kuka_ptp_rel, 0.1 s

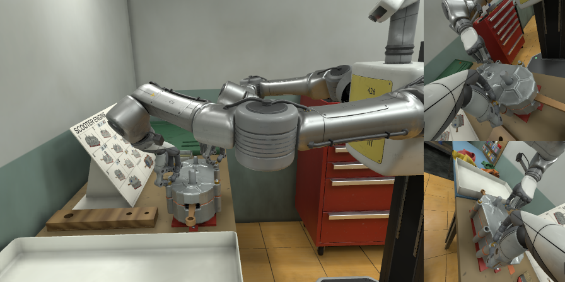R joints 67 57 -66 132 58 -63 45, 554 -71 892, 0 -1 -100, 67 74 -1, 6, tips 17 35 122, 18 66 123, 7 47 73, -11 45 65. L joints 81 37 -63 69 119 -85 -72, 685 74 893, 0 2 -100, 50 87 2, 6, tips 17 -36 122, 19 -68 123, 7 -47 72, -10 -43 63. Torso joints 612. Base. Camera 546 822 1243, 2 -96 -30, -100 -1 -4

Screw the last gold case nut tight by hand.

R: PTP_REL {A1 2.89, A2 0.19, A3 0.57, A4 -3.30, A5 12.66, A6 0.92, A7 -16.33}
R: GRIP(8.3)
R: SET_middle({middle_x 0.0, middle_y 0.0, middle_z 3.1})
R: SET_ring({ring_x 0.0, ring_y -1.0, ring_z 3.1})
L: PTP_REL {A1 0.54, A2 3.52, A3 -1.89, A4 6.39, A5 -3.63, A6 7.43, A7 13.68}
L: GRIP(6.9)
L: SET_index({index_x -1.1, index_y 0.3, index_z 0.0})
SET_torso({t1 -10.4})
